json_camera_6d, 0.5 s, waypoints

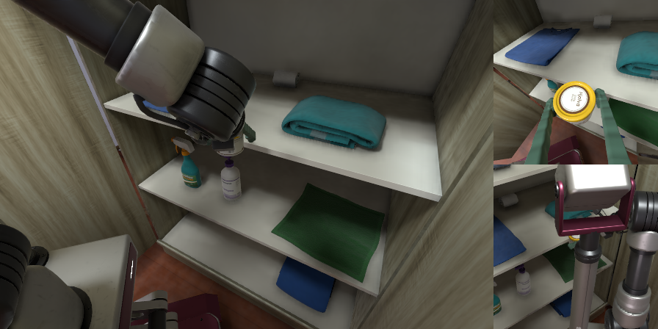R -38 -59 513, 0 5 100, 100 -6 1, 78. Camera 693, -4 -79 -61
{"arm": {"position": [-0.038, -0.059, 0.513], "rotation": [-0.064, -0.997, 0.049, 0.998, -0.064, 0.008], "gripper": 0.078}}

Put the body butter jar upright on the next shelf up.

{"arm": {"position": [-0.026, -0.140, 0.579], "rotation": [-0.009, -0.999, 0.036, 0.999, -0.011, -0.053], "gripper": 0.070}}
